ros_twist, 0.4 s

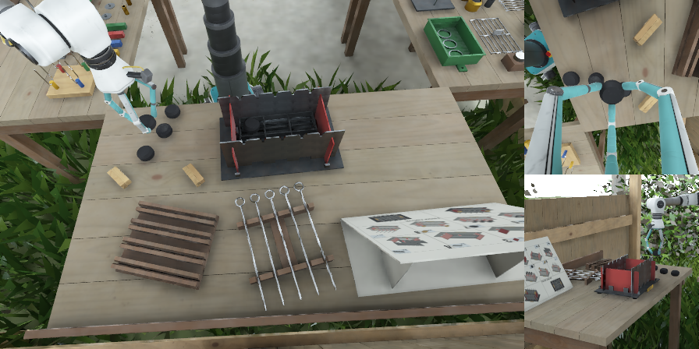R 463 -345 129, -1 0 -100, 51 -86 -1, 44, tips 0 -28 199, 25 15 199, -25 15 199. Base. Camera 1012 -189 697, -43 13 -89, 36 93 -4

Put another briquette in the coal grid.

twist: {linear: {x: 0.064, y: 0.224, z: 0.048}, angular: {x: -0.01, y: 0.02, z: -0.19}}
gripper: {position: 0.029}
thumb: {thumb_x: 0.000, thumb_y: 0.000, thumb_z: 0.000}
index: {index_x: 0.000, index_y: 0.000, index_z: 0.000}
middle: {middle_x: 0.000, middle_y: 0.000, middle_z: 0.000}
cmd_vel: {linear: {x: 0.000, y: 0.000}, angular: {z: 0.000}}
